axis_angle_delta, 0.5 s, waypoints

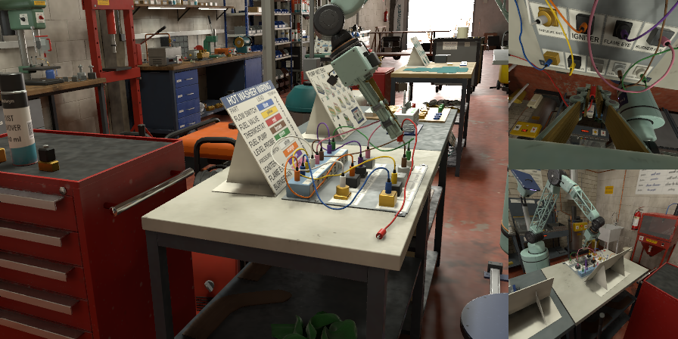R 492 -346 1024, -11 54 -83, -97 -24 -2, 13. Base. Camera 1791 189 1315, -75 -59 -28, -61 79 -3

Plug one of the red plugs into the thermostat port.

position: -0.3 0.0 -5.9; rotation: 0.89 0.45 -0.08 4.4; gripper: 0.0
base: 0.0 0.0 0.0
